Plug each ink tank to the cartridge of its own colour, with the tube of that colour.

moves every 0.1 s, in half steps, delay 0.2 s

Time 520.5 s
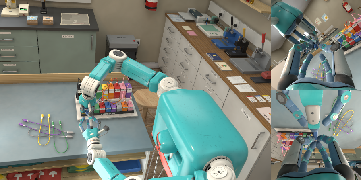C534 R465722516487591539414470540006t500488623i513500623m500507620r495500619e495674565 L468727506469474591595500532030t500522623i522500623m500479623r478500623e526720402

R506500487e497484486 Lt500496500i495500500m500503500r504500500
Lt500495500m500504500r505500500
R503498498 Lt500495500i495500500r505500500
L503498501t500495500i494500500m500499500r505500500
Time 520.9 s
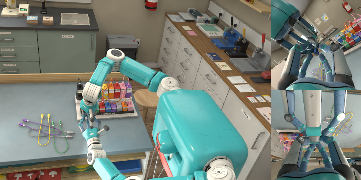C534 R467723513487591540414470540006t500488623i513500623m500507620r495500619e494671561 L468727507469474591595500532025t500519623i519500623m500480623r481500623e526720402

Lt500495500i494500500r505500500
Lt500495500i494500500r505500500
Lt500495500i494500500r506500500
Li494500499r501500499
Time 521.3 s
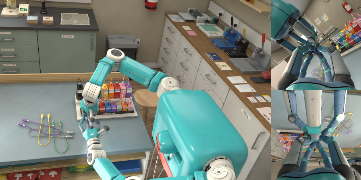C534 R467723513487591540414470541006t500488623i513500623m500507620r495500619e494671562 L469727507469474591595500532020t500512623i512500624m500479623r486500624e526721402

Lt500500499i494500499r500500499
Lt500497498i496500498m500502499r505500498
Lt500493496i492500495m500508497r512500495
Lt500490495i489500493m500512495r516500492
